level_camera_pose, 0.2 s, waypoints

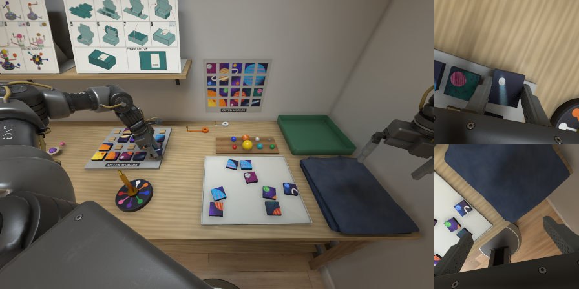R 462 338 279, 0 100 0, 88 0 -48, 110. L -289 544 540, 24 97 3, 13 0 -99, 44. Base. Head 29 43. Camera 609, 0 68 73, 100 0 0
R615585320500600500588500452110 L428636385524597503513500401044 B500500500 E500500

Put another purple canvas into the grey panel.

L421638386524597500502500400042
